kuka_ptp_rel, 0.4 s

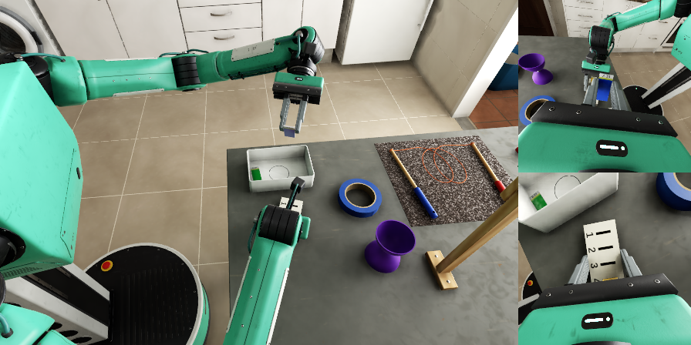R joints 48 37 -54 109 -117 73 -3, 594 -91 819, 27 48 -84, 87 -50 0, 58. L joints 70 21 -49 70 -57 94 -67, 632 27 1032, -45 -78 -43, -87 49 1, 24. Torso joints 555. Camera 440 -457 1507, 14 61 -78, 96 -26 -3

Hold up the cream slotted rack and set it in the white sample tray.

R: PTP_REL {A1 2.84, A2 0.26, A3 1.74, A4 1.91, A5 2.43, A6 2.61, A7 1.57}
R: GRIP(46.0)
L: PTP_REL {A1 -0.02, A2 0.03, A3 0.01, A4 0.07, A5 0.00, A6 -0.02, A7 0.03}
L: GRIP(13.5)
